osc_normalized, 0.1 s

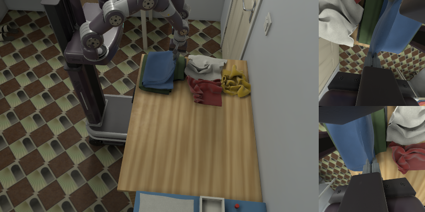R 466 -34 972, -11 0 -99, 99 0 -11, 6. L 471 103 971, -10 0 -99, -99 -12 10, 5. Base. Camera 496 -1177 2140, -6 56 -83, 99 10 -1

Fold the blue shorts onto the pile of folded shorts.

[-0.050, -0.003, 0.076, -0.004, -0.024, 0.000, 0.89, -0.050, 0.001, 0.076, 0.001, -0.019, -0.006, 0.92, 0.000, 0.000, 0.000]
